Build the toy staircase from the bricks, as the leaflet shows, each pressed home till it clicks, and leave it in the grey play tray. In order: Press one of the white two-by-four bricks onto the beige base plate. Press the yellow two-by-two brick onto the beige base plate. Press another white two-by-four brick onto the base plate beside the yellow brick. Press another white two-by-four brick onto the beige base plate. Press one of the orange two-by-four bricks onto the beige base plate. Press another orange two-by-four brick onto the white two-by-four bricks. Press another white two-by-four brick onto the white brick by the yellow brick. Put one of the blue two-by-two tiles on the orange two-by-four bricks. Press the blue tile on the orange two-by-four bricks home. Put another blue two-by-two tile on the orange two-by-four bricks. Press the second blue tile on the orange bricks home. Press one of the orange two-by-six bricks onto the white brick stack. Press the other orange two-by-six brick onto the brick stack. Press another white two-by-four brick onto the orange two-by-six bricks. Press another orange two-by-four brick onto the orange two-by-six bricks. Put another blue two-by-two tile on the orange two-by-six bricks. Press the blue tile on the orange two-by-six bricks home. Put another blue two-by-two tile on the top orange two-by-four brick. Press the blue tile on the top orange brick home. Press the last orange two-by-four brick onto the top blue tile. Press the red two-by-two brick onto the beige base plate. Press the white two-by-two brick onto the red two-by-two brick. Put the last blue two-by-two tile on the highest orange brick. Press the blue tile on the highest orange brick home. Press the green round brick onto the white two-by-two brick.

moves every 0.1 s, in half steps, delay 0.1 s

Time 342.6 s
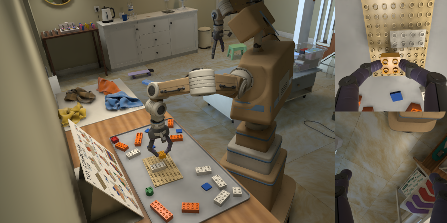C530 R568635664500600500444500417126t500426646i500574647e623568673 L478687485500600500407500464025t500520645i500479646e524595465

L503502494
L504506496
L502510500
L502514500
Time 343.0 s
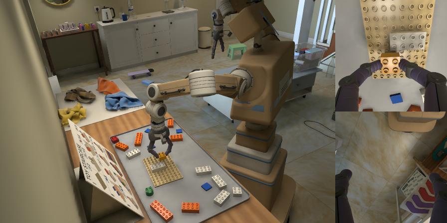C530 R568635664500600500444500417126t500426646i500574647e623568673 L478688484500600500407500464025t500520645i500479646e524596465

L504520500
L504518500
L504510498
hold
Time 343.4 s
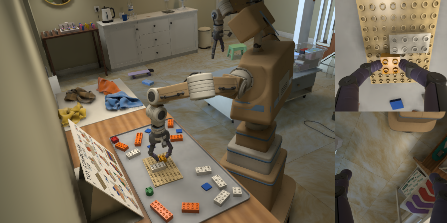C530 R568635664500600500444500417126t500426646i500574647e623568673 L478693484500600500407500464025t500520645i500479646e523599464

hold
hold
L502498502
L502500502
hold
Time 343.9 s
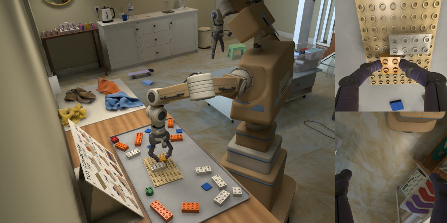C530 R568635664500600500444500417126t500426646i500574647e623568673 L478693484500600500407500464025t500520645i500479646e523599464

L504502500
L504506500
L502512500
L504516500
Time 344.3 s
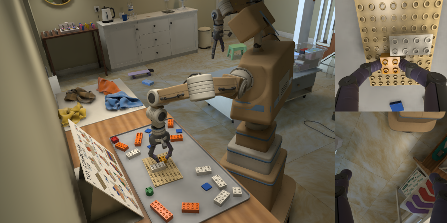C530 R568635664500600500444500417126t500426646i500574647e623567673 L478694484500600500407500464025t500520645i500478646e523600464

L504518500
hold
hold
L504506500
L504498500
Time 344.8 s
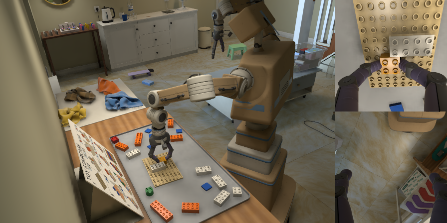C530 R568635664500600500444500417126t500426646i500574647e622568673 L478695484500600500407499464024t500519645i500478646e522601464

hold
hold
hold
hold
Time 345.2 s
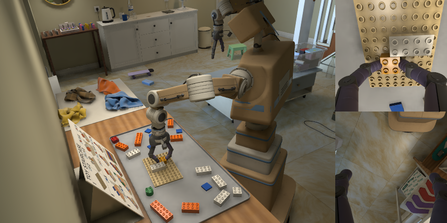C530 R568635664500600500444500417126t500426646i500574647e622568673 L478695484500600500407500464025t500520645i500478646e522600464

L504498502t500480491i500531486
L504496502t500493498i500511497
Lt500501500i500499500
L504492500t500503500i500497500
L506478500t500504500i500495500
L514464495500502500500t500518500i500483500
L547460482500508500500t500529500i500473500
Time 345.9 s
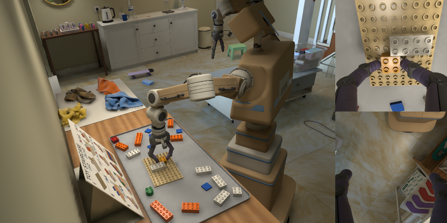C530 R568635664500600500444500417126t500426646i500574647e623568673 L478692484500600500407500464034t500525645i500474646e524597464

L582466469500514500500t500528500i500473500
L607478459500516500500t500517500
L617492454500518500500
L615500454500518498500i500497500
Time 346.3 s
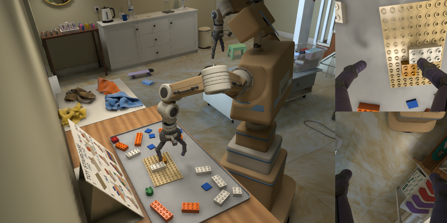C530 R568635664500600500444500417126t500426646i500574647e623567673 L493687478499600500404499472089t500554646i500448647e538591460

L609504459500518498500
L596506466500514498500
L574506474502512498500
L549508482500508498500
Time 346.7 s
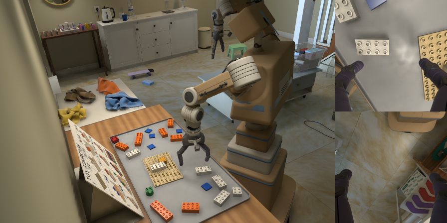C530 R568635664500600500444500417126t500426646i500574647e622568673 L516688469499600500401499484094t500555646i500445647e559586458

L529508490500504498500
L514504495
hold
L502498500
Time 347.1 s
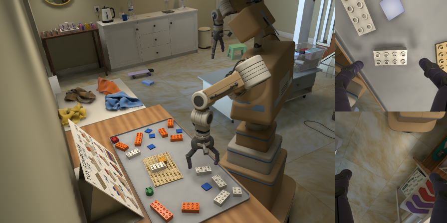C530 R568635664500600500444500417126t500426646i500574647e622568673 L523690466500600500401500488094t500555646i500445647e565586457

hold
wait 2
L502512500t500492500i500506500
L502526498t500486500i500512500
L502526498t500488500i500512500
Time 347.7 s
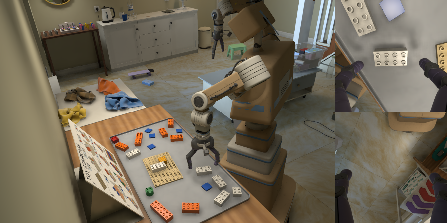C530 R568635664500600500444500417126t500426646i500574647e622568673 L523691466500600500401500488092t500554646i500446647e564586457

L502516500i500512500
L502506500t500498500i500512500
Lt500498500i500512500
Lt500495500i500505500
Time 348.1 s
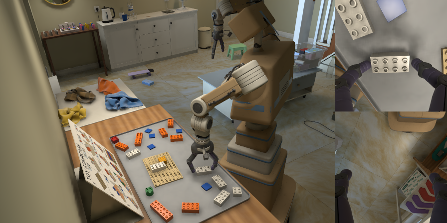C530 R568635664500600500444500417126t500426646i500574647e622568673 L522696466501600500401501488065t500542646i500460647e562589455

Lt500499500i500501500
Lt500488499i500516497
L502494502t500478495i500532490
L502480502t500470492i500542483
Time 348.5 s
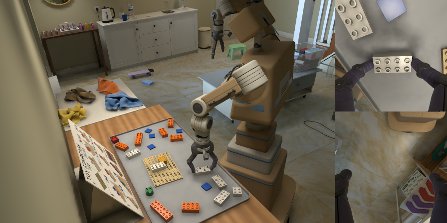C530 R568635664500600500444500417126t500426646i500574647e622568673 L522696466500600500401500488059t500540646i500465647e562589455

L496462504i500541484
L465450515500496500500t500469492i500543483
L432452528500490500500
L405468540500486500500
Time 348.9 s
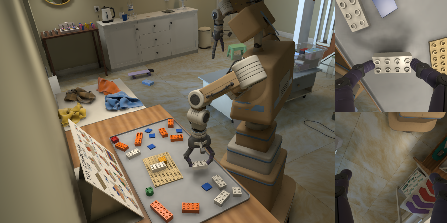C530 R568635664500600500444500417126t500426646i500574647e622568673 L515687469500600500401500485057t500539646i500466646e558585458

L390482547500486500500
L388492549500486502500
L388494549500484502500
L390494547500484502500
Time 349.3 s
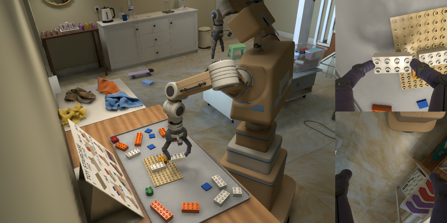C530 R568635664500600500444500417126t500426646i500574647e622568673 L490685479501600500403501474057t500539646i500466646e536590462

L397496545500486502500
L413500537500488502500
L430504530500490502500
L455506520
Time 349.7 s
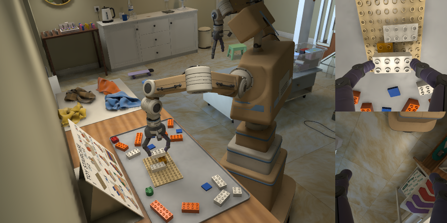C530 R568635664500600500444500417126t500426646i500574647e623568673 L473685487502600500406502466057t500539646i500466646e521594468

L475508512500498504500
L490504505
L498500500
hold
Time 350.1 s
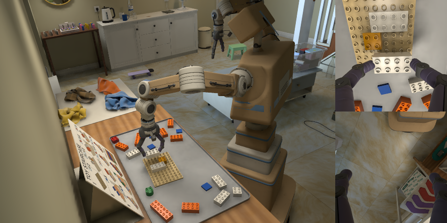C530 R568635664500600500444500417126t500426646i500574647e623567673 L467687489500600500407500464057t500539646i500466646e516595473

hold
hold
L508498501
L512500501500498500500
L508504501
